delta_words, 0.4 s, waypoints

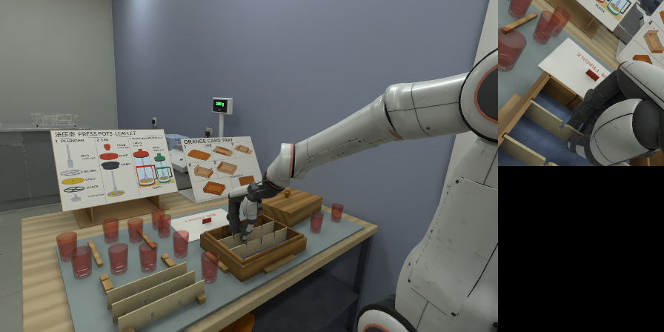R 1 372 703, -3 100 5, -67 -6 74, 1, tips 21 56 177, 33 78 178, 8 78 178, -14 61 79, -31 59 72. Base. Camera 1278, 1 23 97, 100 -6 0

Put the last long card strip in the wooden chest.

R left 1 open 12t500493500i500506500m500506500r500499504l501498504 B500500500
